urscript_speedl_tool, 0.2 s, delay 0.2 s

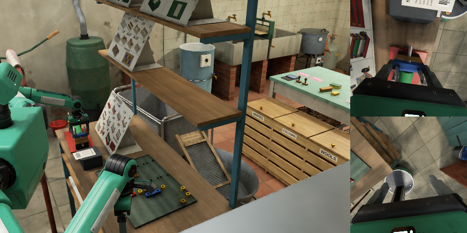R -159 771 811, 0 100 0, 5 0 -100, 110. L -575 984 1769, -1 100 -1, -91 -1 -42, 79. Base. Camera 1957, 0 44 90, 100 0 0

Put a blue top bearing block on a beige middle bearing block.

speedl(in_tool([0.000, 0.000, 0.000, 0.00, 0.00, 0.00]), a=5) # right
rq_move(0) # right
speedl(in_tool([0.001, 0.001, -0.004, 0.00, 0.00, 0.00]), a=5) # left
rq_move(45) # left
set_base([0.000, 0.000, 0.00])
